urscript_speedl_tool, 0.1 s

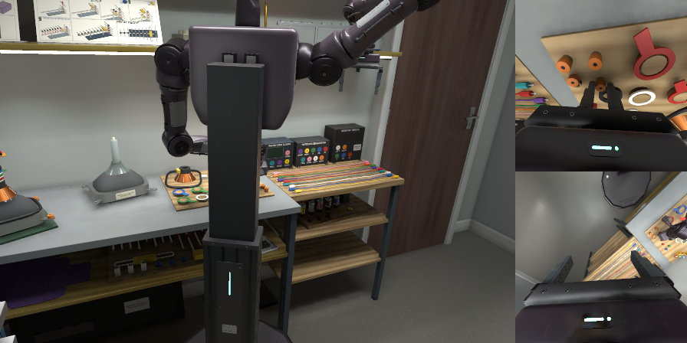R 359 156 1246, 0 100 0, -95 0 32, 110. L -4 627 1470, -7 94 33, -98 0 -20, 22. Base. Camera 661, 1 36 93, 100 -3 0

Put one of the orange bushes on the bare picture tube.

speedl(in_tool([0.000, 0.000, 0.000, 0.00, 0.00, 0.00]), a=5) # right
rq_move(0) # right
speedl(in_tool([0.000, 0.000, 0.000, 0.00, 0.00, 0.00]), a=5) # left
rq_move(255) # left
set_base([0.000, 0.000, 0.00])
